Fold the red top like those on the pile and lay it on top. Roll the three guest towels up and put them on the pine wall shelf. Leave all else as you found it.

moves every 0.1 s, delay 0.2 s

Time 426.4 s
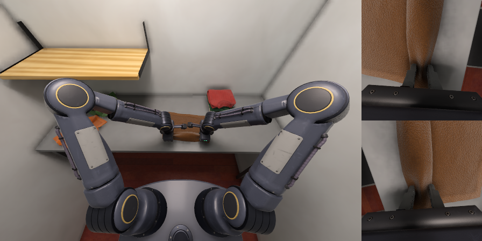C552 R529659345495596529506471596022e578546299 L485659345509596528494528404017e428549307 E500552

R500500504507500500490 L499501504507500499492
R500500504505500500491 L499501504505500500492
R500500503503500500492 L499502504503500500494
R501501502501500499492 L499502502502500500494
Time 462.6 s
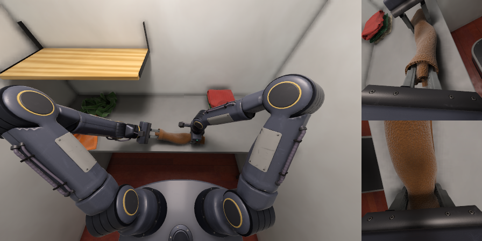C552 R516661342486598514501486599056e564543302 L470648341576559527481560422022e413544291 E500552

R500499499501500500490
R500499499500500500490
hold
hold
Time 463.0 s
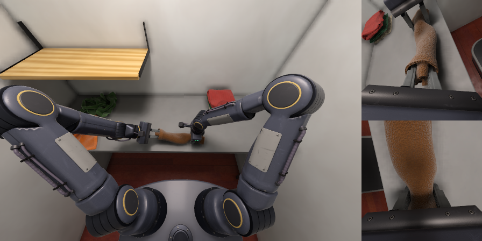C552 R516660342486598514501486599037e564543302 L470648341576559527481560422022e413544291 E500552

hold
R501500499500500500490
R501500499500500500490
R501500499500500500492
hold
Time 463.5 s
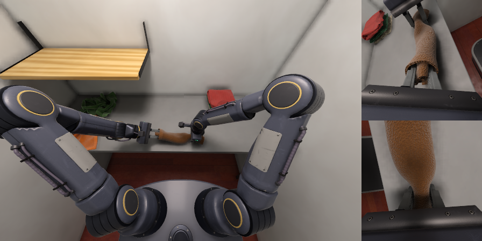C552 R516660342486598514501486599029e564543302 L470648341576559527481560422022e413544291 E500552

hold
hold
hold
hold
R500501499
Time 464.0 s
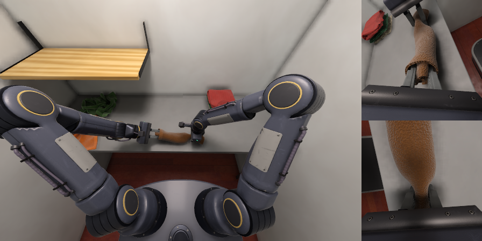C552 R516661342486598514501486599024e564543302 L470648341576559527481560422022e413544291 E500552

R500501499500500500495
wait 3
L503505500501500500503
L505511500501500500506
L504512499
L502508499
L499503498
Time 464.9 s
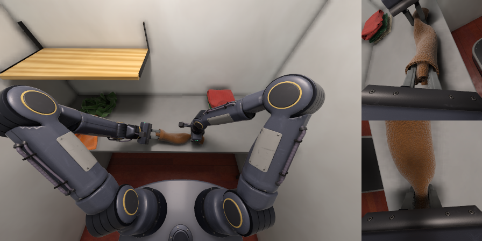C552 R516661342486598514501486599023e564543302 L472651341576559527481560423028e412546294 E500552

L497499498
L493495496500501500500
L489492495
L485489494500501500500
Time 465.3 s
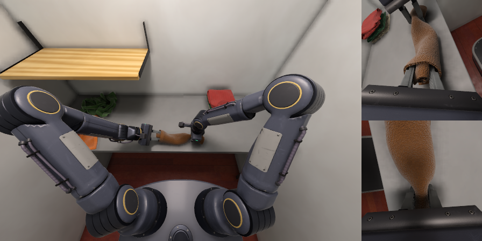C552 R516661342486598514501486599023e564543302 L471652341576559527481560423028e412546294 E500552

L483486493500501500500
L480482492500502500500
L479480492500502500500
L486487494
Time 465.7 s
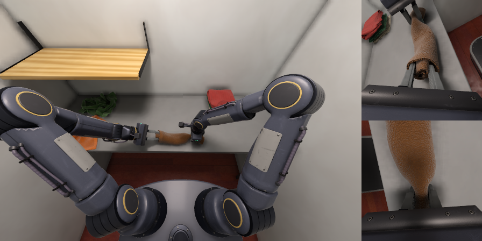C552 R516661342486598514501486599023e564543302 L464647339577559526480560423028e412542287 E500552

L495495497
hold
hold
hold
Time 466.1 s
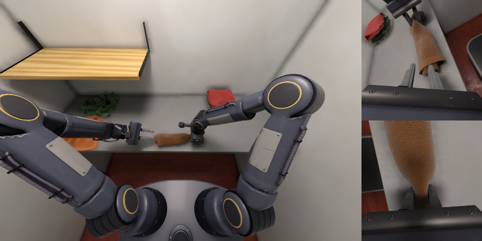C552 R516661342486598514501486599023e564543302 L459643337577559525479560423028e412540283 E500552

hold
L501499500
L501498500
hold
L501499499
hold
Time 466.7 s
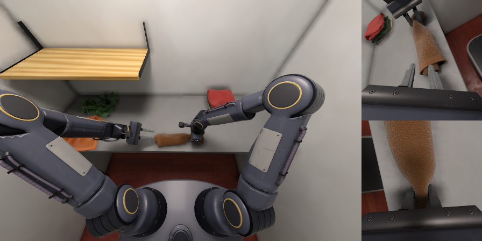C552 R516661342486598514501486599023e564543302 L460643337577559525479560423028e412540283 E500552

hold
L499499500514512503503
L498498502529525507504
L497498503537531509500
L498498502538531509504
L498498501538530508500
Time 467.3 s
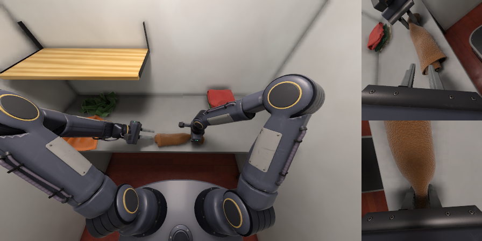C552 R516661342486598514501486599023e564543302 L459642338579557522456578455032e410542284 E500552

L498498501539531508500
L498498501538530508500
L499498501540531509506
L500498501541531508500
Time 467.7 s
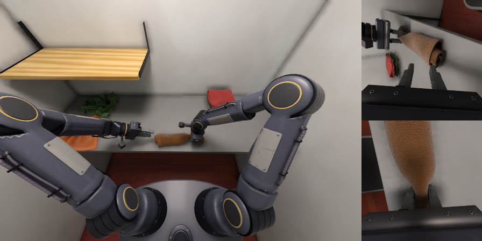C552 R516661342486598514501486599023e564543302 L458642339581556518442580513034e407544285 E500552

L501498500541531508503
L501499500541532508500
L501498500542533508504e489507498
L501498500544534507500
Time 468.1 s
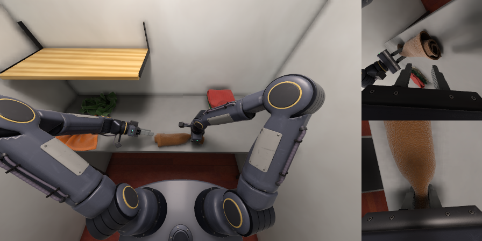C552 R516661342486598514501486599023e564543302 L458641339582556515454547575043e405545285 E500552

L501498500544533506503
L501498500544534506500
L501498500543534506504
L501498500544534506500
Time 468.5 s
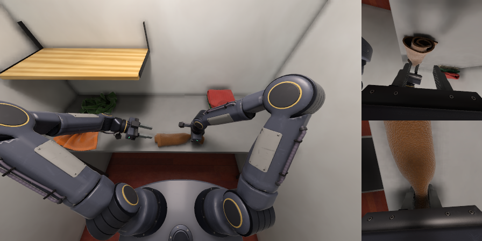C552 R516660342486598514501486599023e564543302 L458641340582556510496487599050e400548284 E500552

L502498500544534505503
L502499500542533505500
L502499499541532505504
L502499499540532504500
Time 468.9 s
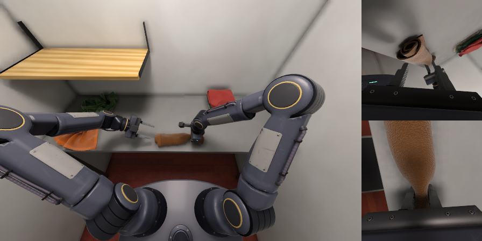C552 R516660342486598514501486599023e564543302 L459640340581558506541435564057e396551283 E500552

L502498499539531504503
L502499499536529504500
L503499499535529504508
L505500499534529506500
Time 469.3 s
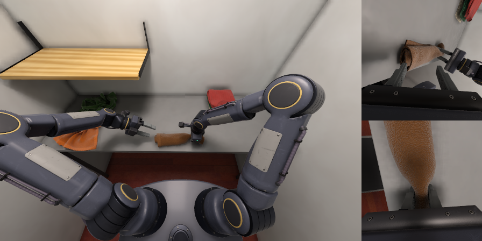C552 R516660342486598514501486599023e564543302 L459640340579561503561421491064e393553282 E500552

L507500499535530510507
L511500498536531515500
L515501498535533520507
L518502498533534524500
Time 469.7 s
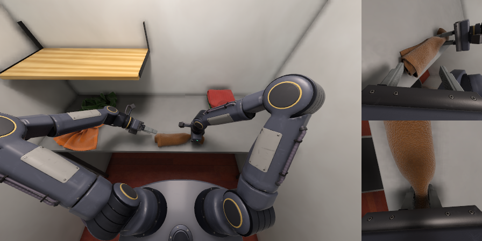C552 R516660342486598514501486599023e564543302 L461640340574568502554443438079e394553281 E500552

L520502499530533526507
L519503498524529526500
L519503499519526526507
L517504499513520522500
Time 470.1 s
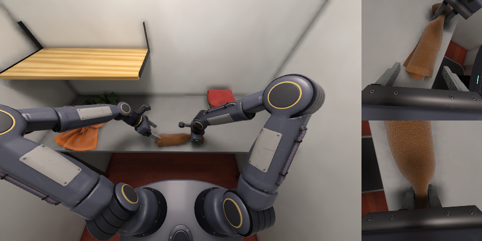C552 R516660342486598514501486599023e564543302 L469642340546589508521498402093e404545283 E500552

L513506499508512518500
L509512498504505513500e519500517
L508518499501501509500e516504521
L506527499500499506500e516508526
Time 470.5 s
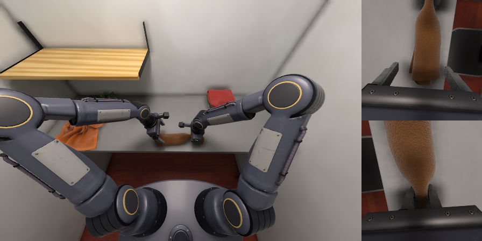C552 R516660342486598514501486599023e564543302 L474644340525596513500514401100e416541289 E500552

L506531500500499505500
L504528499500500504500
L503522500500500503485
L501512500
